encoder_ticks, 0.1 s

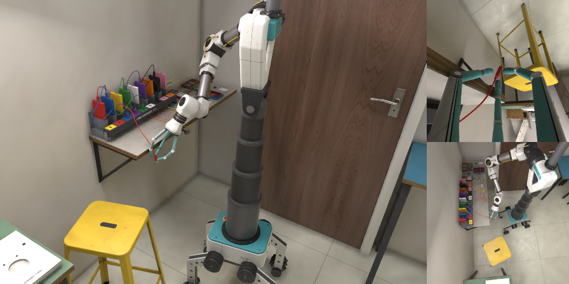R joints 57 29 -125 102 -4 -42 21, 432 62 776, 40 41 -82, -40 88 25, 27, tips 0 -19 200, 17 10 199, -17 10 200. Torso joints 522. Base. Camera -278 1327 1737, 27 -81 -52, -94 -34 4
2693,2374,622,3214,2005,1569,2282,27,0,-19,200,17,10,199,-17,10,200,522,0,0,2048

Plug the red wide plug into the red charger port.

2691,2377,621,3204,2002,1595,2278,17,0,-15,200,13,7,199,-14,7,200,522,0,0,2048
